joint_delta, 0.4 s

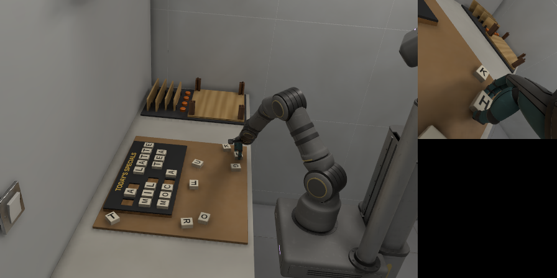R joints 39 36 -21 107 -37 6 62, 312 -432 32, 0 0 -100, 20 -98 0, 37, tips 13 13 105, 18 63 106, 3 63 105. Torso joints 574. Base. Camera 389 966 939, 3 -86 -52, -99 -8 6

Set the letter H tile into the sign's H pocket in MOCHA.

R547424581516500543428483t502530491i499478494m501487496 B500500500
